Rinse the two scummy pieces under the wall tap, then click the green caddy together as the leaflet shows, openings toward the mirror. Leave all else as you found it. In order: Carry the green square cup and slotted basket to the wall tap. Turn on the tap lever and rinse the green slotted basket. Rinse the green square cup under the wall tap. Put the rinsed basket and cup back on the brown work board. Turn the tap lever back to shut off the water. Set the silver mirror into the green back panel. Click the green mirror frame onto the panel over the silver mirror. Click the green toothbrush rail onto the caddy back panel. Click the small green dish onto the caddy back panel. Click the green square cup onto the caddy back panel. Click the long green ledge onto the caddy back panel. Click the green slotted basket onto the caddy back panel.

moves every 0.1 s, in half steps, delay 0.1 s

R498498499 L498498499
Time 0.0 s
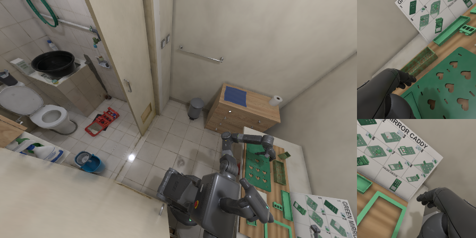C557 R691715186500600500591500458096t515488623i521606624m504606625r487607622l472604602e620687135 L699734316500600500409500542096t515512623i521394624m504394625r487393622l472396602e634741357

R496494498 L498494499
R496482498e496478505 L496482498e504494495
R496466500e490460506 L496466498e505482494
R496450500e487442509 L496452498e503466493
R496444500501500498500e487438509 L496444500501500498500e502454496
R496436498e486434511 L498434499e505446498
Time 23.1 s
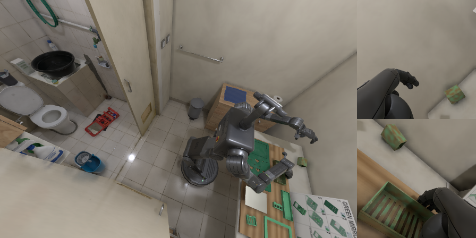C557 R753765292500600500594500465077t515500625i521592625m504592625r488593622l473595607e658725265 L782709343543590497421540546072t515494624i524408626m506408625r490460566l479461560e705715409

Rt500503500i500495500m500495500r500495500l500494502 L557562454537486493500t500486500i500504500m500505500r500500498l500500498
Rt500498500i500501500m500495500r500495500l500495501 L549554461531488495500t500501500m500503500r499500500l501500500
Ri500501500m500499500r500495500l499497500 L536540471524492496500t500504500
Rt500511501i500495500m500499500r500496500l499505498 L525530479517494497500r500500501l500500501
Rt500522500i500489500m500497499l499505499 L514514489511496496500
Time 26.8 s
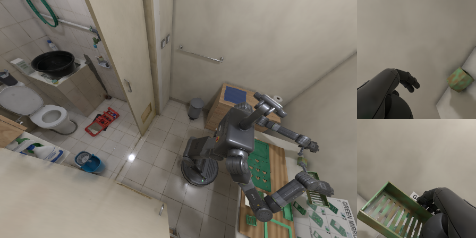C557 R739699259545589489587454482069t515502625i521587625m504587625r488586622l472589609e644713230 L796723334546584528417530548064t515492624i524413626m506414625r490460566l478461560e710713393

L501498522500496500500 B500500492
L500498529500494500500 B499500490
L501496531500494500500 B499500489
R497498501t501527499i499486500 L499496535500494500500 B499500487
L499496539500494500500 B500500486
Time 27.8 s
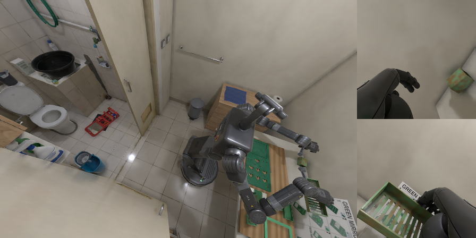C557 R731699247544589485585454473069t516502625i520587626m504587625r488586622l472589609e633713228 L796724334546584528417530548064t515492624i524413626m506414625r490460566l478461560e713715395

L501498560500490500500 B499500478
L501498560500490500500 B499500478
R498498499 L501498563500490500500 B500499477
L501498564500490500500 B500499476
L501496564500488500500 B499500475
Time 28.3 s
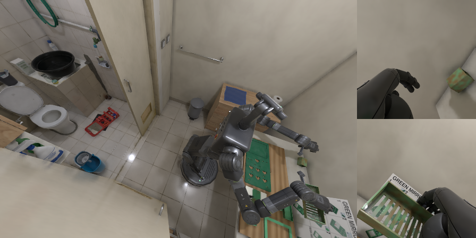C557 R722699238542589481582454467069t516502625i520587626m504587625r488586622l472589609e623713227 L797724334546584527417530548064t515492624i524413626m506414625r490460566l478461560e716715396

L500498566502488501500 B499500475
L500496571500488500500 B499500475
L502498572500488500500 B499500475
L503498570500488500500 B499500474
L500498571502488501500 B499499474
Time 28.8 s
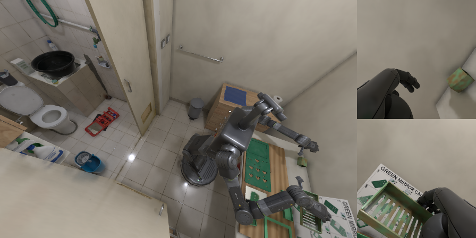C557 R712699229540589478579454459069t516502625i520587626m504587625r488586622l472589609e612713227 L797724334546584528417530547064t515492624i524413626m506414625r490460566l478461560e718715398

L501496569500490500500 B499499474
L499496568500490500500e493488552 B499500475
L501496569500488500500e493486552 B499500475
Rt499527498r500495499 L501498569500488500500 B499500475
L502498567500488500500 B499500476
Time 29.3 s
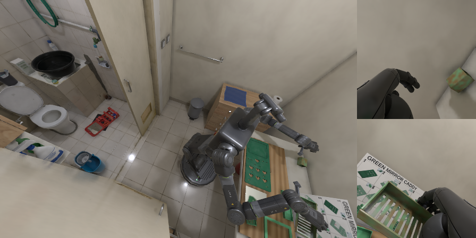C557 R701699221538589474575454452069t516502625i520587626m504587625r488586622l472589609e602713228 L796724334546585528417529547064t515492624i524413626m506414625r490460566l478461560e722712401

L501496564500490500500 B499500476
L500498562502490501500 B500499477
L499498559500490500500 B500499478
L500498555500490500500 B499500479
L500496555500492500500 B499500479
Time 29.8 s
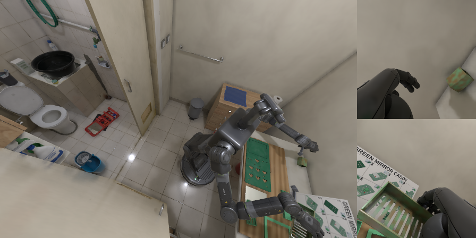C557 R691699214536589471570454446069t516502625i520587626m504587625r487586621l472589609e592713230 L796724334546585528417529547064t515492624i524413626m506414625r490460566l478461560e724709403

L500496555500492500500 B499500480
L500496551500492500500 B499500482
L499498544500492500500 B499500484
L498496541500492500500 B500500485
L498498537502494501500 B500500486
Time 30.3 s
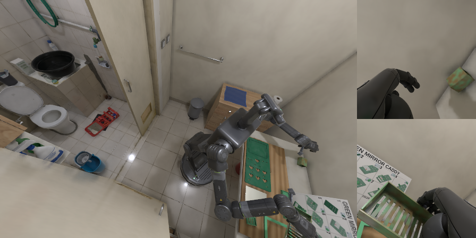C557 R682699210534589469567454442069t516502625i520587626m504587625r487586621l472589609e585713231 L796724335546585527417529547064t515492624i524413626m506414625r490460566l478461560e726705405

L499496535503494499500 B500500487
L499496530501494498500 B500499489
L498496528 B500499490
L499498522500496500500e500478520 B499500492
Rt498526498i500486499m501493500 L499498517e499482515 B499500494
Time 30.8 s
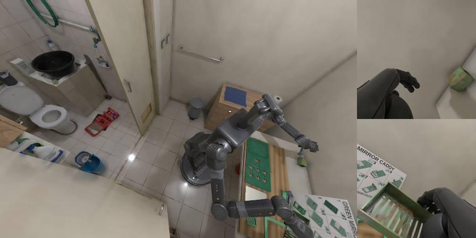C557 R677699207533589467564454439069t516502625i520587626m504587625r487586621l472589609e581713233 L796724334546584528417530547064t515492624i524413626m506414625r490460566l478461560e728701406

L499496515 B500500496
B500500497
L496496503
hold
hold
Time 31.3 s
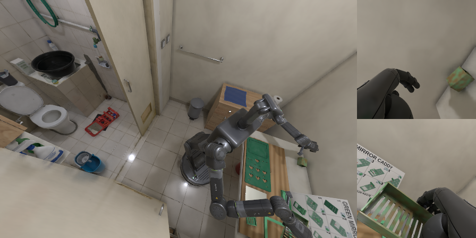C557 R676699207532589467564454439069t515502624i521586625m504586625r487586621l472589609e580713233 L797724335546584528417529548064t515492624i524413626m506414625r490460566l478461560e728699407

hold
Rt500527498 L509516486504498500500
L523536469512496499500
L541564446517494497500
L551578433521494497500
L559592422526492497500
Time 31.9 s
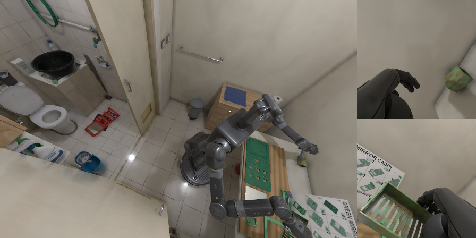C557 R676699207532589467564454439069t515502624i521586625m504586625r487586621l472589609e580713233 L802732329545582536416526547064t515492624i524413626m506414625r490460566l478461560e729710392

Rt501527499 L560592420527492495500
L555584426525494494500
L546572440520494494500
L535556454517496497500
L524542467512496497500
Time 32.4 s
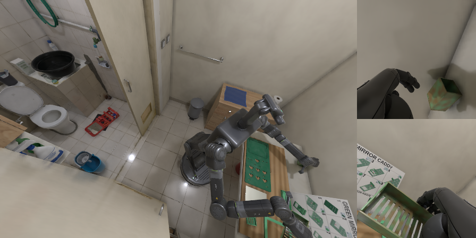C557 R676699206532589467564454439069t515502624i521586625m504586625r487586621l472589609e580713233 L815750314544572553413519546064t515492624i524413626m506414625r490460566l478461560e729716366

L513522482
hold
hold
hold
hold
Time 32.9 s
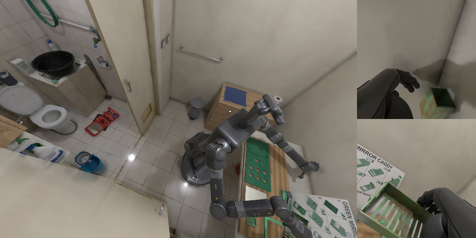C557 R676699207532589467564454439069t515502624i521586625m504586625r487586621l472589609e580713233 L819756309544569558413517546064t515492624i524413626m506414625r490460566l478461560e727715354

hold
hold
L496496500
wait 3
L503506504t500498500i500501500m500502500
L508516506500502500500t500495500
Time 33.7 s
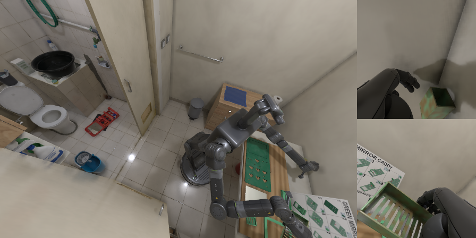C557 R676699207532589467564454439069t515502624i521586625m504586625r487586621l472589609e580713233 L819756309544569557413517546064t515492624i524413626m506414625r490460566l478461560e727716354

Rt502528499m499493499 L515528509t501483499i500507500m500508499r500499498l500499498
L519536511498502499500t500498500i500500499m500501500r500499500l501500500
L518538513t500505500i500500499r500500501
L512534512i500498500l500500501
Rt499527498r501495500 L505524509
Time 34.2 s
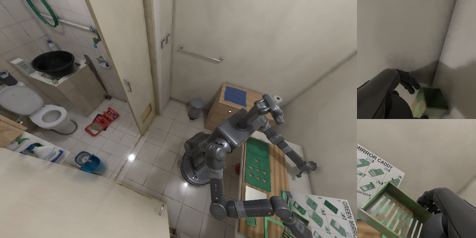C557 R676699207532589467564454439069t517502625i520587625m503586625r487585621l472589609e580713233 L823764312544569557413518547057t515488624i524416625m506417625r490460566l479461560e726715351

L501516507500502500500
L500506504
hold
hold
hold
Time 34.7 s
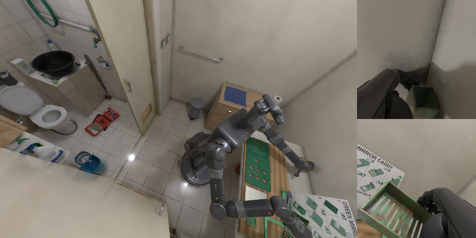C557 R676699207532589467564454439069t517502625i520587625m503586625r488585621l472589609e580713233 L824768313545569556414517547060t515491624i524416625m506416625r490460567l478461560e726716350

Lt500494500i500505500m500505500
Rt498527498m501494499
Lt500494500i500505500m500505500
Lt500496500i500505500m500505500
Lt500496500i500505500m500505500
Lt500501500i500505500m500500499
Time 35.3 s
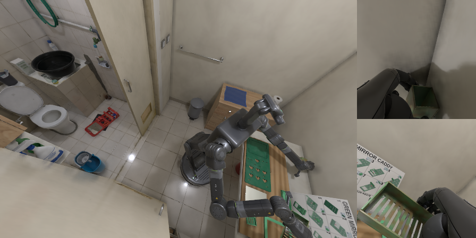C557 R676699207532589467564454439069t516502625i521586625m504586625r488586621l472589609e580713233 L824768313545569556414518547047t515485624i524423626m506422626r490460567l478461560e726715350

Li500502500m500499500
Lt501486498i499506499m500507498r500500498l501500499
Lt502471494i499512498m500514497r500500497l501500497
Lt503462488i498518495m499518494r500500497
Lr500500497l501500497
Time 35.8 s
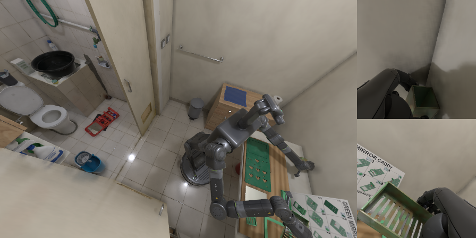C557 R676699207532589467564454439069t516502625i521586625m504586625r488586621l472589609e580713233 L824768313545569556414517547043t515483624i524425625m506424625r490460564l479461558e726715350

Lt503463488i498519495m499519494r500500497
L493484501r500500497l500500498
L487462500r500500497l500500498
L472438498497502501500
L451422490492508503500r500499497l500499498e513504575
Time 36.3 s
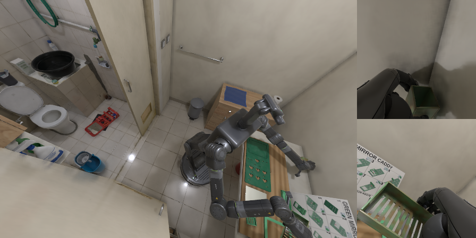C557 R676699206532589467564454439069t516502625i521586625m504586625r488586621l472589609e580713233 L822762312545570556414518548042t515482624i523425625m506424625r490460560l479460554e727716355

L429416486486514507500
L412412481482520509500
L400412477480522510500r499499498l500499498
L397412476480522510500
L396412473477524511500
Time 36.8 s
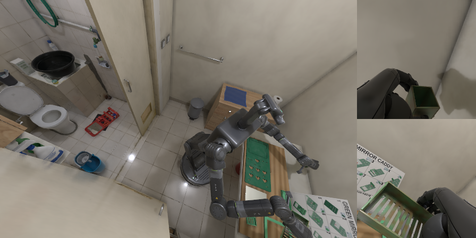C557 R676699207532589467564454439069t516502625i521586625m504586625r488586621l472589609e580713233 L802743307548579538421520558042t515482624i523425625m506424625r490459556l478459551e728717375

L397414469477524511500t502463488r500498499
L397418465477524511500
L397422456479524512500e505490509
L399428448479524512500
L401434438480522510500
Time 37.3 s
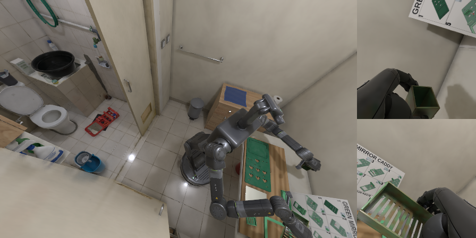C557 R676699207532589467564454439069t516502625i521586625m504586625r488586621l472589609e580713233 L779725297546588513432525569042t515482624i523425625m506424625r490457556l478459551e729715381

L403442428480522510500
L407448421480522510500
L409454417480520510500
L409454415480520510500
L409456415481520509500
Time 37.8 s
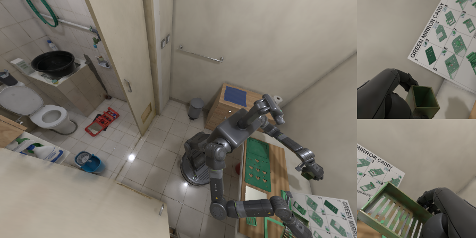C557 R676699206532589467564454439069t516502625i521586625m504586625r488586621l472589609e580713233 L759715279540592493441532574042t515482624i523425625m506424625r490457556l478459551e728717370

L409456415481522509500
L411458416481522509500e485502429
L412458414481522509500
L415460418481520509500
L424464427483518508500
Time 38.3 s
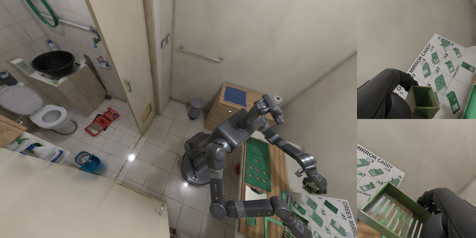C557 R676699206532589467564454439069t516502625i521586625m504586625r488586621l472589609e580713233 L736704255529591470453541578042t515482624i523425625m506424625r490457556l478459551e724719349

L437468442486514507500
L452476455489510506500
L467484471492508503500
L484492486495504502500
L495494497
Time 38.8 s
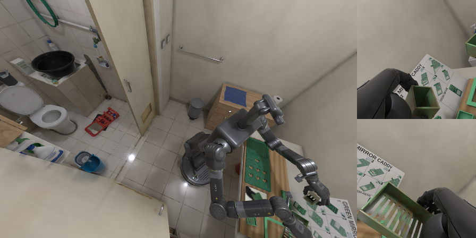C557 R676699206532589467564454439069t516502625i521586625m504586625r488586621l472589609e580713233 L725699244523589461458545579042t515482624i523425625m506424625r490457556l478459551e720719340

hold
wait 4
L500500504
hold
hold
hold
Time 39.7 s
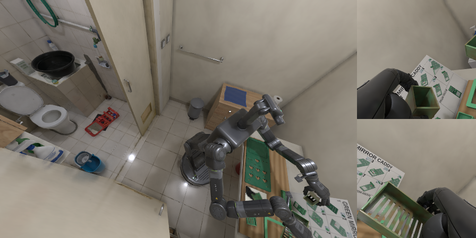C557 R676699206532589467564454438069t516502625i521586625m504586625r488586621l472589609e580713233 L725699244522589460458546578042t515482624i523425625m506424625r490457556l478459551e720719340

hold
Lt501463488e485512491
L499496502e460530477
Le439542465
Le430542460
Le427538459
